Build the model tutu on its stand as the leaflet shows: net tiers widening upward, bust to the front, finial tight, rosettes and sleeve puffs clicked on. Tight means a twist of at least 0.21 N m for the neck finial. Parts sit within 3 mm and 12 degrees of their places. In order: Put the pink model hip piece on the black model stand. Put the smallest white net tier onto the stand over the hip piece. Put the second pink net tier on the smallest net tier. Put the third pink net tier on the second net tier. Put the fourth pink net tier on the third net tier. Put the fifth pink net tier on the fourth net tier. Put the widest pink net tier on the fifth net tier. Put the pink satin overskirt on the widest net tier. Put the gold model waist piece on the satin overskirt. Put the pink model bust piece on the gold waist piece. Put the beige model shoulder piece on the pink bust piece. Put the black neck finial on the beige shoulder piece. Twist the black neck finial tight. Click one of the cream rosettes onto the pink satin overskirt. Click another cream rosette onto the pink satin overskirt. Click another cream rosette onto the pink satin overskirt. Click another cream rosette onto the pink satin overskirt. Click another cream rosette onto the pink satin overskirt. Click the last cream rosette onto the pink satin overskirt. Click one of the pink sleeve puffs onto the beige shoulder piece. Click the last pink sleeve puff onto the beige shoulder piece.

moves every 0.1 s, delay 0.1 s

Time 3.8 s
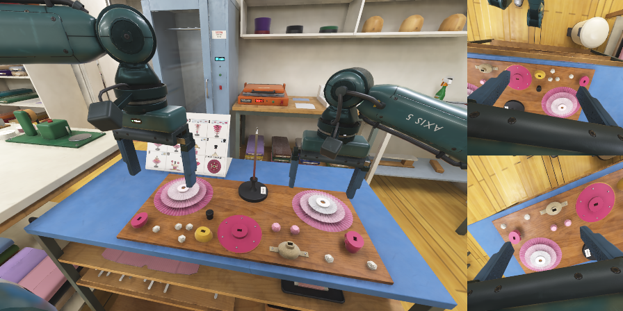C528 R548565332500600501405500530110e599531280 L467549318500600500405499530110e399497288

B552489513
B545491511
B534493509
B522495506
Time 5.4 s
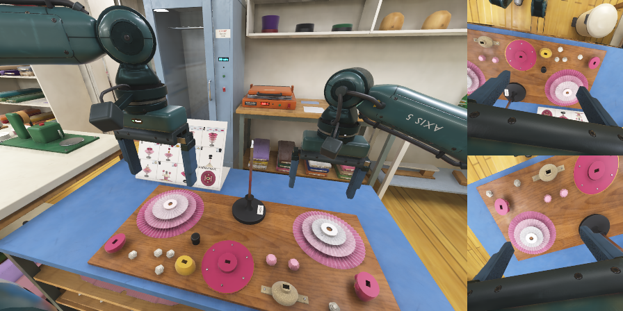C528 R548565332500600501405500530110e599531280 L467549321502600503405501531110e398498288

L498502522509501495500e493501493
L497502526511502494500e491504493
L495501531513503493500e489507492
L493500535516504493500e488508491
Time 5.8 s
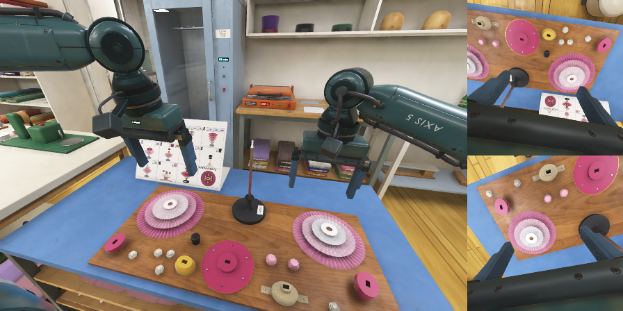C528 R548565332500600501405500530110e599531280 L466550332511598519406504534110e395499285

L491498539519505493500e486510490
L489496542521506494500e486511490
L488495543523508495500e485513489
L487493543525510496500e484516489
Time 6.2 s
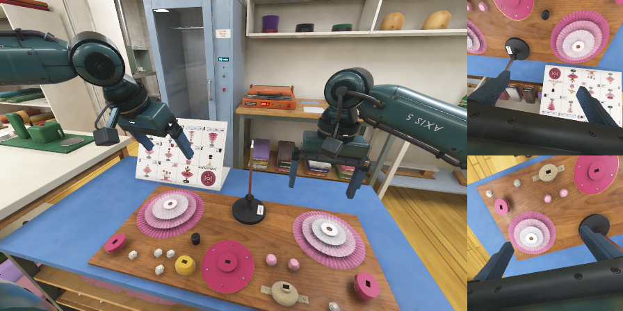C528 R548565332500600501405500530110e599531280 L462549348522588542409502542110e390503282

L486490542527511497500e484518489
L486489539529513499500e484520489
L488488534531514502500e485522490
L491488529532516504500e486524492
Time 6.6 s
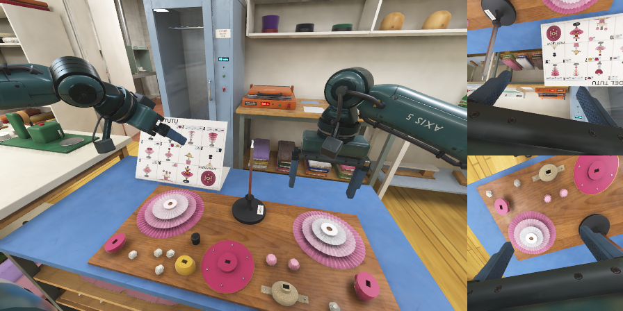C528 R548565332500600501405500530110e599531280 L456544367537560571421480558110e382512276

L495488522533517505500e487526493
L499488515534518507500e488526493
L504489508534519509500e491528497
L508491502535519511500e492528498
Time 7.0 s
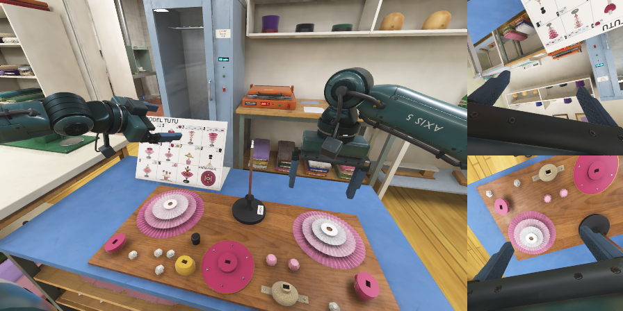C528 R548565332500600501405500530110e599531280 L456539374552529580439447559110e378521274

L510493496537519512500
L510495491538519514500
L507498489540518517500
L503503488543516521500
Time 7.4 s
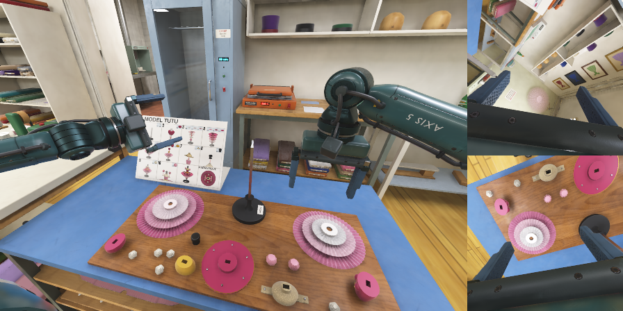C528 R548565332500600501405500530110e599531280 L460536372572498569468410531110e375533274

L497510488545514524500
L491518489545513526500
L485527490544513528500
L480535491543513530500
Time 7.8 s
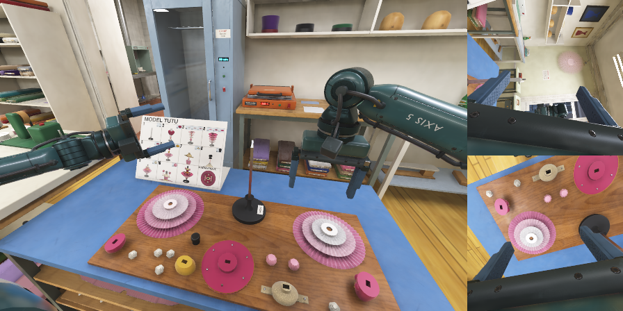C528 R548565332500600501405500530110e599531280 L456544366590490542509409459110e375540275

L475541490540513530500
L470545489537514529500
L466547488533516528500
L464548486527518526500e501508504
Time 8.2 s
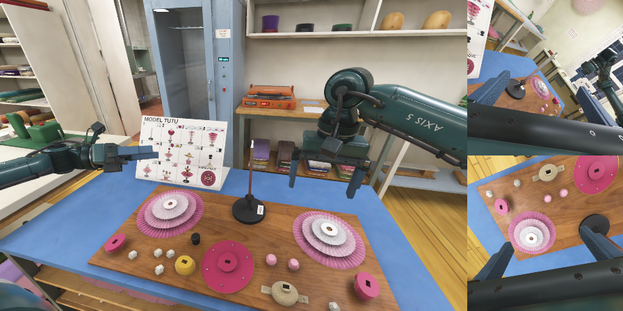C528 R548565332500600501405500530110e599531280 L443563362597513522525457413110e376544277

L463546484522518524500e501505504
L462542482519519522500
L461538481515519520500
L461533480511518517500e501503503
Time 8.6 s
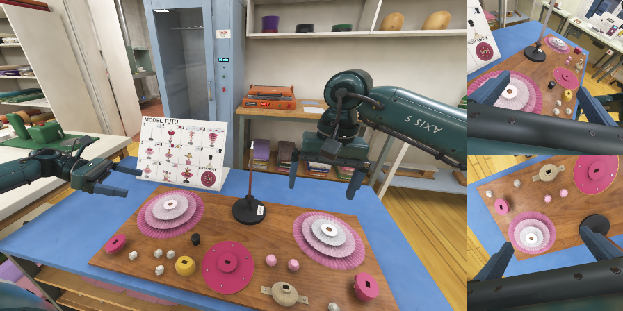C528 R548566332500600501405500530110e599532280 L426583354591541503507492401110e376547278

L463527480508517514500
L466522481506516512500
L470517483503514510500e501501502
L474512485502511508500e500497502
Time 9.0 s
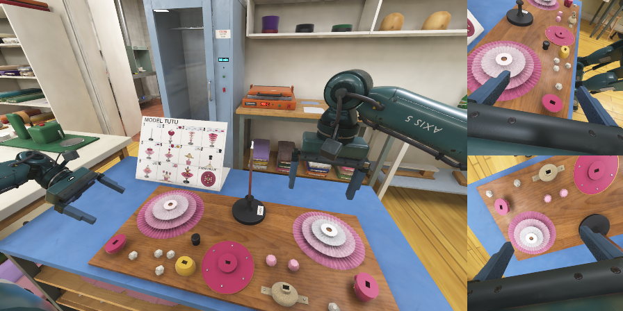C528 R548566332500600501405500530110e599532280 L412593347582556489486500401110e377548279

L479508487501509506500e500496501
L484506490500507505500e500497502
L489505493500505503500e500498502
Re500500499 L495502496500503502500e500496502
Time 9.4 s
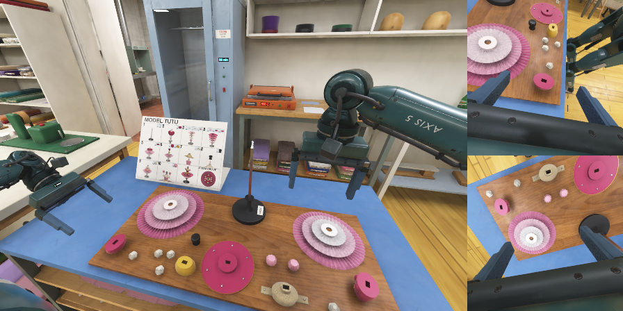C528 R548565332500600501405500530110e599532280 L403597341575564480473500404110e377547280

L498500499e499497501
Le499500501
hold
hold
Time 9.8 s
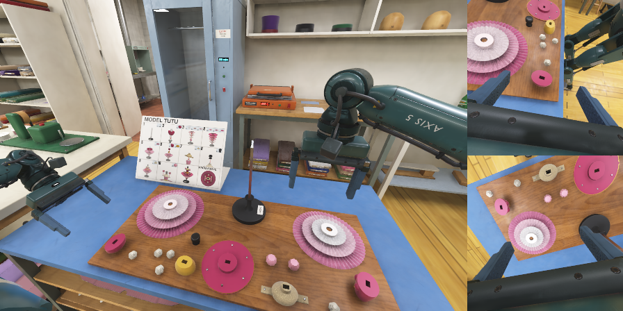C528 R548565332500600501405500530110e599531280 L402597341573564478472500404110e377546281

R505507502496506501460e500500500 L505515499500500500468
R510514504492513503460e500499500 L509530497
R512517506491515504460e500497500 L511534497
R512517506492515504468e501498499 L510531497
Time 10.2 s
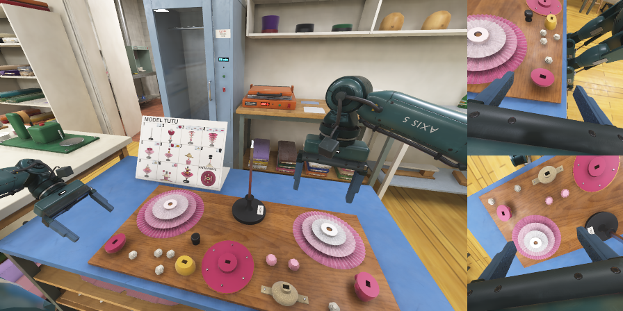C528 R552570333496600491410500544091e599531280 L406607340573564478472500404090e378547281

R512516506493515504500 L506519498
R512516506493515505500
R512516505492515506500
R512516505493515506500 L499500500
